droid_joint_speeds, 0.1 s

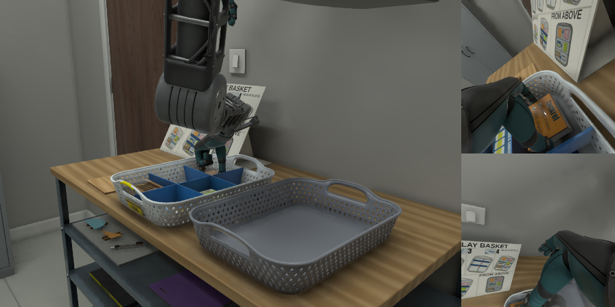R joints 122 12 -129 77 -59 104 -7, 542 -148 463, 9 2 -100, -54 -84 -7, 96, tips 15 -12 123, 21 106 124, 4 106 125, -13 107 122. L joints 15 -2 -55 74 -22 -64 63, 454 -74 32, 0 1 -100, -100 0 0, 50, tips 15 -3 125, 15 -92 126, 6 -45 63, -10 -43 55. Torso joints 591. Base. Camera -386 589 367, 73 -64 -25, -66 -75 0

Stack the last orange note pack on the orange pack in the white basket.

[0.00, 0.00, 0.00, 0.00, 0.00, 0.00, 0.00, 0.00, 0.000, 0.000, 0.000, 0.000, 0.000, 0.000, 0.000, 0.000, 0.000, 0.000, 0.000, 0.000, 0.00, -0.01, 0.00, -0.01, -0.01, 0.01, 0.01, 0.47, -0.011, 0.076, 0.000, 0.000, -0.072, -0.001, 0.000, 0.000, 0.000, 0.000, 0.000, 0.000, 0.000, 0.000, 0.000, 0.00]
